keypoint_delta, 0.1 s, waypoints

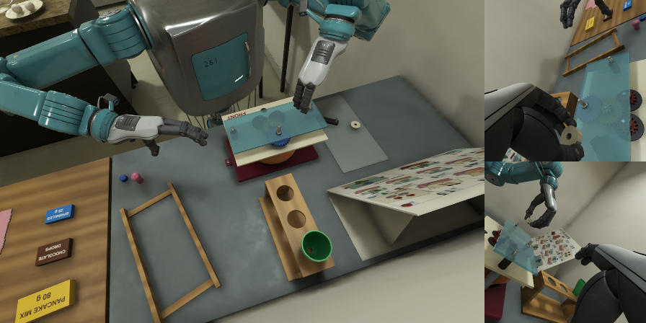R -172 402 268, 49 87 -8, 86 -50 -14, 96, tips 15 -36 107, 21 130 107, 4 131 108. L 120 390 382, 0 100 1, 48 -1 88, 21, tips 15 -27 124, 24 -62 125, 6 -63 125. Base. Camera 603, -7 87 49, 100 8 0

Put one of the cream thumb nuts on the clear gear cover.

R500500500t500501500i500501500m500501500 L403496485491501483505500509t502482495i499509497m500509496 B500500500
